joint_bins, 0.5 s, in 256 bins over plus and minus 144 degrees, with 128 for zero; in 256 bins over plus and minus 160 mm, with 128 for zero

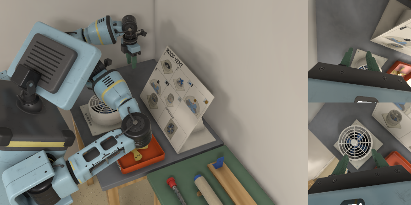R joints 130 4 -77 100 -96 83 -133, 442 128 185, 28 35 -90, 77 -64 -1, 70. L joints 133 30 -90 54 -84 103 -154, 651 293 170, 0 0 -100, 2 -100 0, 40. Torso joints 366. Base. Camera 46 -972 1118, 38 66 -65, 86 -50 -1

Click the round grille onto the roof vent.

128 129 128 129 128 128 128 162 128 128 128 128 128 128 128 93 128 128 128 128
